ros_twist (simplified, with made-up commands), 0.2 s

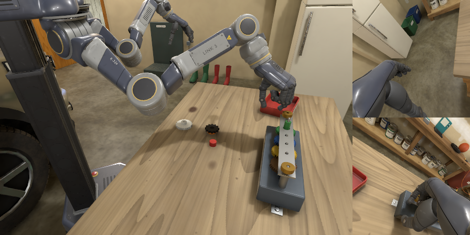R 608 -491 115, 1 -1 -100, 63 -78 2, 21, tips 15 17 124, 17 61 123, 7 44 74, -10 41 66, -22 39 60. L 542 136 186, 0 0 -100, -100 0 0, 96, tips 15 12 123, 21 -106 124, 4 -106 125, -13 -107 122, -28 -104 102. Base. Camera 173 -912 429, 25 81 -53, 95 -32 -5

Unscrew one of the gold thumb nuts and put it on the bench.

right_twist: {linear: {x: -0.081, y: -0.046, z: -0.001}, angular: {x: 0.00, y: 0.00, z: 0.00}}
right_gripper: {position: 0.026}
right_thumb: {thumb_x: 0.000, thumb_y: 0.000, thumb_z: 0.000}
right_index: {index_x: -0.010, index_y: 0.070, index_z: 0.011}
right_middle: {middle_x: 0.000, middle_y: 0.000, middle_z: 0.000}
right_ring: {ring_x: 0.000, ring_y: 0.000, ring_z: 0.000}
right_little: {little_x: 0.000, little_y: 0.000, little_z: 0.000}
left_twist: {linear: {x: -0.002, y: -0.005, z: 0.002}, angular: {x: 0.00, y: 0.00, z: 0.00}}
left_gripper: {position: 0.096}
left_thumb: {thumb_x: 0.000, thumb_y: 0.000, thumb_z: 0.000}
left_index: {index_x: 0.000, index_y: 0.000, index_z: 0.000}
left_middle: {middle_x: 0.000, middle_y: 0.000, middle_z: 0.000}
left_ring: {ring_x: 0.000, ring_y: 0.000, ring_z: 0.000}
left_little: {little_x: 0.000, little_y: 0.000, little_z: 0.000}
cmd_vel: {linear: {x: -0.001, y: 0.002}, angular: {z: 0.00}}
